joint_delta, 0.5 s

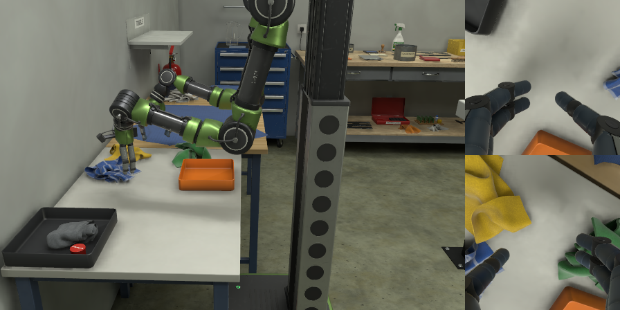R joints 16 0 106 29 -78 134, 502 -290 106, 0 0 -100, -86 -51 0, 82, tips 0 -50 146, 12 49 146, -12 48 147. L joints -8 7 101 33 -85 126, 530 102 127, -1 1 -100, 42 -91 -1, 30, tips 0 24 145, 12 -22 146, -12 -22 146. Torso joints 708. Base. Camera 180 1397 686, 0 -93 -37, -100 -1 1

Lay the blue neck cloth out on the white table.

R425507477473544544458t500523500i500477500m500477500 L500500500500500500501t500500500i500500500m500500500 B500500500
